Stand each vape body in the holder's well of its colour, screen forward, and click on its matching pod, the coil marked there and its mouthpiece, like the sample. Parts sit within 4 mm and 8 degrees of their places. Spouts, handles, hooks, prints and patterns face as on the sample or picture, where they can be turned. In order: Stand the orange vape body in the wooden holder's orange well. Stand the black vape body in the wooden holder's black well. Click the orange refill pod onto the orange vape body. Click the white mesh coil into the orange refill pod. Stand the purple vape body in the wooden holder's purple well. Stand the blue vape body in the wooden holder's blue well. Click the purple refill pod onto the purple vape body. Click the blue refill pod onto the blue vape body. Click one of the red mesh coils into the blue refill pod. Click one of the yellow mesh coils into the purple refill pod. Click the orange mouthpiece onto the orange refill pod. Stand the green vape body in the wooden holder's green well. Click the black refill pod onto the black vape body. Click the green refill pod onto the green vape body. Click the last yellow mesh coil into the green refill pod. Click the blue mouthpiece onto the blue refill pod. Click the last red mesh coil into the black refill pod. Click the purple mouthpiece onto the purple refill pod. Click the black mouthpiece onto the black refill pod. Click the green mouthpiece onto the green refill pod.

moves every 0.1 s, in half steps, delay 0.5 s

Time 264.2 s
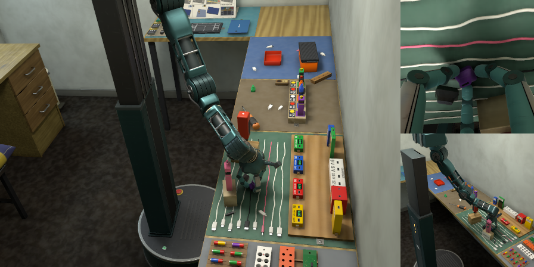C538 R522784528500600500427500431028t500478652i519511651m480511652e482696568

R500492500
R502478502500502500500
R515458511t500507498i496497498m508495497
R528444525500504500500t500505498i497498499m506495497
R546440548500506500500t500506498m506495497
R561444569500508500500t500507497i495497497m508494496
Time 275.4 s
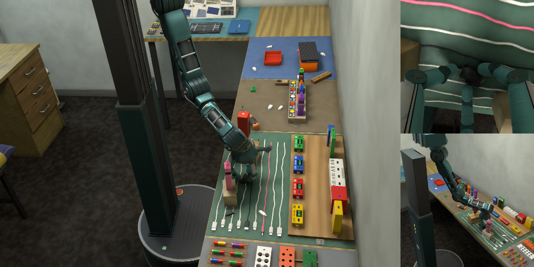C538 R516783542500600500452500412034t500476653i523513653m478513653e477704581

Rt500508496i488493494m512493494
hold
R500500500
R500490500t500507497
R502474500
R517454505
R535440511502500502500
R561438526503498504500
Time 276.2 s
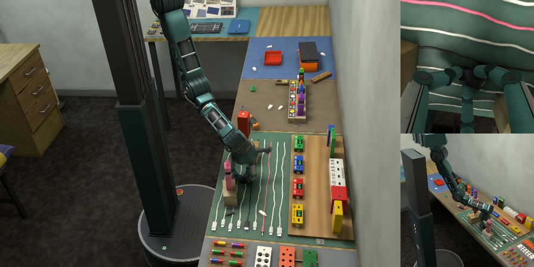C538 R516784542500600500452500413023t500483652i518510652m482510652e477704581

R580442541501496506500
R587452558500494508500
R584464573500494508500
R576474584501496506500
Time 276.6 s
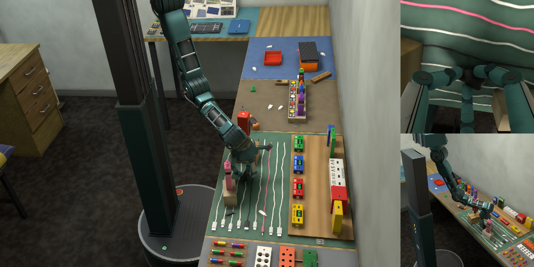C538 R518779542500600500451500413022t500483652i518510652m482510652e477705582

R564480593501496504500
R541486602498496502500
R513490605498496500500
R478492604502496498500
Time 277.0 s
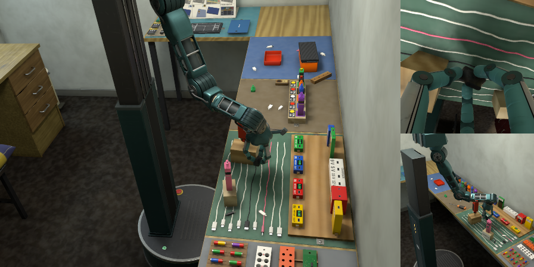C538 R535766552495600500454498411022t500483652i518510652m482510652e486704585

R451494598501494496500
R426496589501494494500
R414496579502494491500
R416496566502494491500
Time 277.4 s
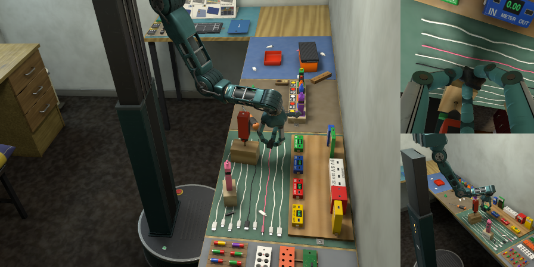C538 R546762569492600499457496410022t500483652i518510652m482510652e489704592

R429498553503496493500
R450498537501498496500
R470500522502498498500
R488500511
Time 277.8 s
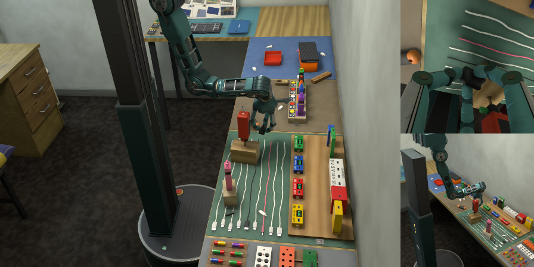C538 R535761592495600499461497408022t500483652i518510652m482510652e469712607

hold
hold
hold
B501500500
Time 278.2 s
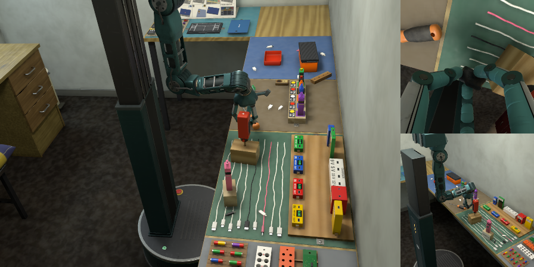C538 R522760601500600500463500407022t500483652i518510652m482510652e457713613

B509500501
B523500504
R504502499 B539500507
Rt500506498i488494495m512494495 B551500510
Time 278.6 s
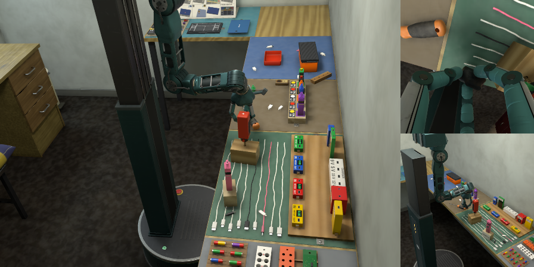C538 R521760603500600500463500407022t500483652i518510652m482510652e455713614

Ri488494495m512494495 B557501510
Ri488495494m512494494 B556501511
Ri488495494m512494494 B548500508
Ri488495494m512494494 B536500505
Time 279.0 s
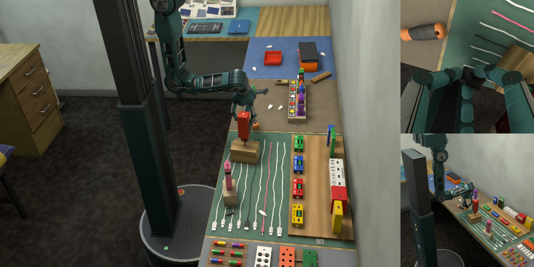C538 R525759603501600500464500407022t500483652i518510652m482510652e463713613

Ri488495495m512495495 B521500503
Ri488495495m512495495
Ri488495495m512495495
Ri488495494m512495494
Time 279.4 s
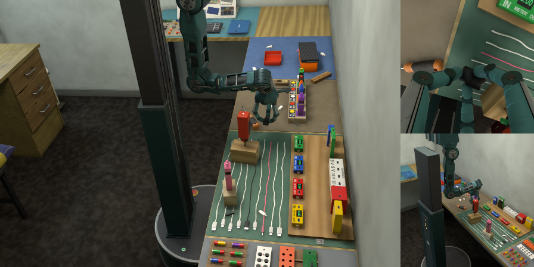C538 R548760602500600500466500406023t500483652i518510652m482510652e481713611

Ri488495494m512495494
Ri488495494m512495494
Ri488495495m512495495
Ri488495495m512495495
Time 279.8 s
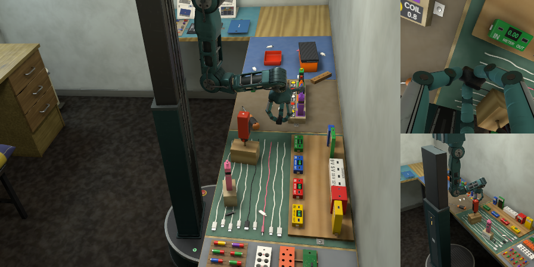C538 R558760602500600500467500405023t500483652i518510652m482510652e491713610

Ri488495495m512495495
Ri488495495m512495494
Ri488495495m513495494
R502500502i488495495m513495494
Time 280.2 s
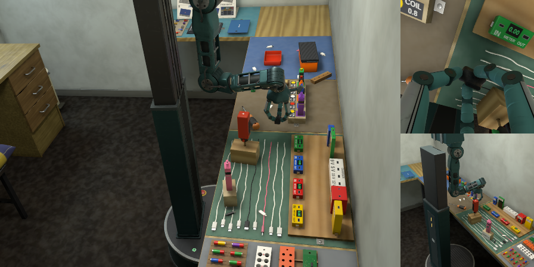C538 R557760602500600500467500405023t500483652i518510652m482510652e491713610

R506498509i487495495m512495495
R507492521i487495495m512495495
R515484542500498500500i487495494m512495494
R522478561500496500500i488495494m513495494
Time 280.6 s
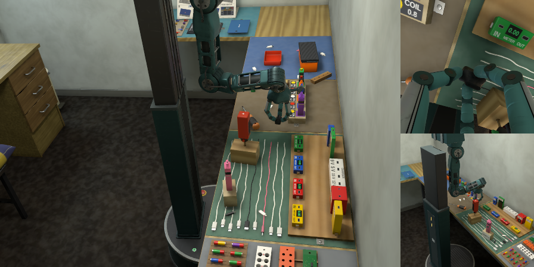C538 R557760602500600500467500405023t500483652i518510652m482510652e491713610

R529472580500496500500i488495494m513495494
R535468592500496498500i488495494m513495494
R538466599500496498500i488495495m512495495
R539466601502496500500i488495495m512495495
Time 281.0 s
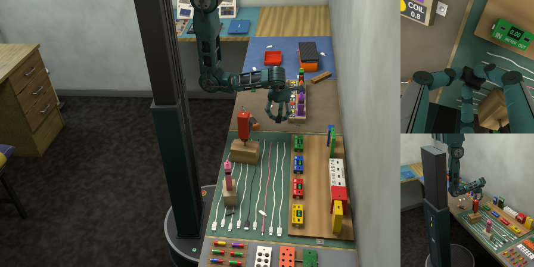C538 R558759604500600500467500406023t500483652i518510652m482510652e491713610

R538468599502496500500i488495495m513495495
R540470599502494500500i487495494m513495494
R542474601i487495494m513495494
R546478598502496500500i487495494m513495494
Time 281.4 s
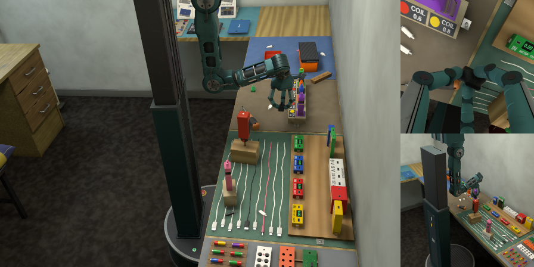C538 R564754619500600499470499405023t500483652i518510652m482510652e495713609

R550486597500494500500i487495494m513495494
R554492597502494500500i487495494m513495494
R558502594502494500500i487495494m513495494
R561508587502494500500i487495494m513495494
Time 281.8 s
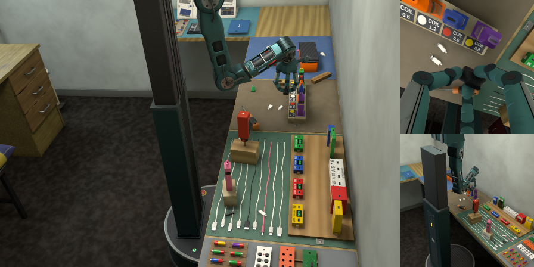C538 R572747640501600499473499404023t500483652i518510652m482510652e506712611

R557508578i487495494m513495494
R547508565502496498500i487495494m513495494
R531510542i487495494m513495494
R518512521i487495494m513495494
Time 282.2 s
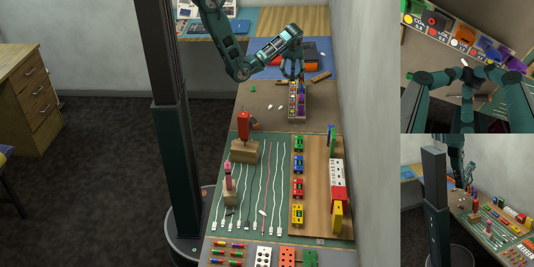C538 R582744661500600499477499403023t500483652i518510652m482510652e521708620

R507508507i487495494m513495494
R502502502i487496495m513495494
Ri487496495m513495494
Ri487496494m513495494
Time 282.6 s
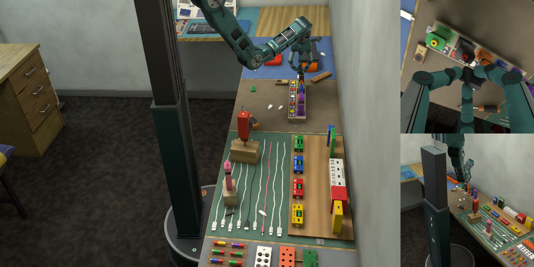C538 R594746678500600499480499402023t500483652i518510652m482510652e533701630

R500502500i487495494m513495494
R498510498i487495494m513495494
R498520498498498502500i487496494m513495494
R498528498i487496494m513495494
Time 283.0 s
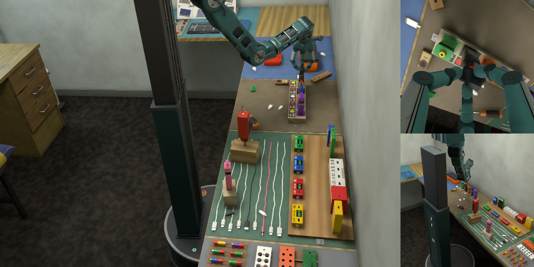C538 R596747681501600500481500402023t500483652i518510652m482510652e535699632

R500530500i487496494m513495494
R498528500i487496495m513495494
R500522500i487496495m513495494
R500520500i487496495m513495494
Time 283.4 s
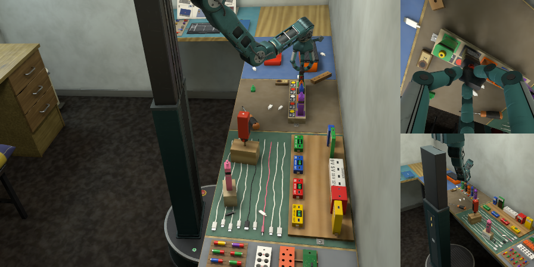C538 R596749681500600500481500402023t500483652i518510652m482510652e535699631

R500520500i487496494m513495494
R500514500i487496494m513495494
Rt500506497i487496494m513496494
Ri488496495m513496494
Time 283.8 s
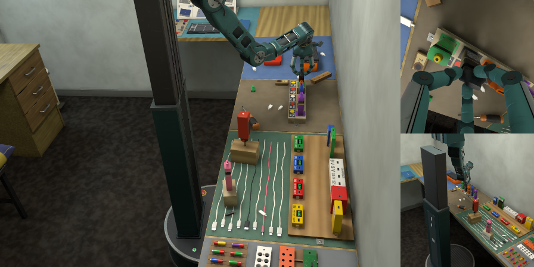C538 R596755681500600499482499402023t500483652i518510652m482510652e535699631

Ri487496495m513496494
Rt500509496i484494493m516494493
R498506498t500516492i475489486m525488486
R498508498t500522488i469485479m532484479
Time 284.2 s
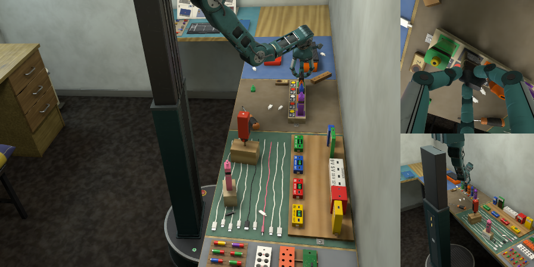C538 R596757681500600499482499402022t500483652i518510652m483510652e535699631

R498510498i468485479m532484479
R498512498t500521488i468485479m531485479
R497518496500500502500i469485479m531485479
R495522497i469485479m531485478
R495526495500500502500i469485479m531485479
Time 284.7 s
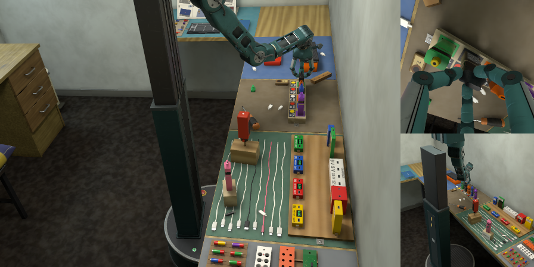C538 R596757681500600499482499402021t500483651i518510652m483510652e535699631

R495530495i469485479m531485479
R495536493
R493540493499500504500
R493540493
